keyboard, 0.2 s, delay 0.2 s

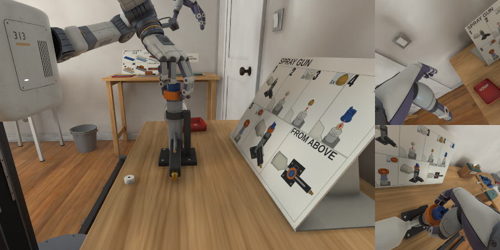R -33 90 546, 1 100 1, 73 0 -69, 57, tips 15 11 124, 23 83 125, 6 83 125, -10 41 66, -21 39 59. L 0 -103 926, 0 100 0, -100 0 -4, 96, tips 15 12 123, 21 -106 124, 4 -106 125, -13 -107 122, -28 -104 102. Camera 276, 0 31 95, 100 1 0

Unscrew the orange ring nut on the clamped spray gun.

R> e20
